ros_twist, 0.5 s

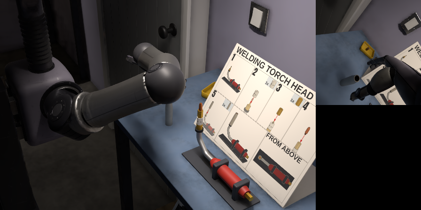R 422 -45 125, 0 0 -100, 99 12 0, 78, tips 13 -7 104, 20 85 105, 5 84 105, -8 34 55. Base. Camera -165 -1022 894, 40 71 -58, 87 -49 -1

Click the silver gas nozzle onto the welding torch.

twist: {linear: {x: 0.000, y: 0.000, z: -0.097}, angular: {x: 0.00, y: 0.00, z: 0.00}}
gripper: {position: 0.044}
thumb: {thumb_x: 0.000, thumb_y: 0.026, thumb_z: 0.001}
index: {index_x: -0.001, index_y: -0.021, index_z: 0.001}
middle: {middle_x: 0.000, middle_y: -0.020, middle_z: 0.000}
ring: {ring_x: 0.000, ring_y: 0.000, ring_z: 0.000}
cmd_vel: {linear: {x: 0.000, y: 0.000}, angular: {z: 0.000}}
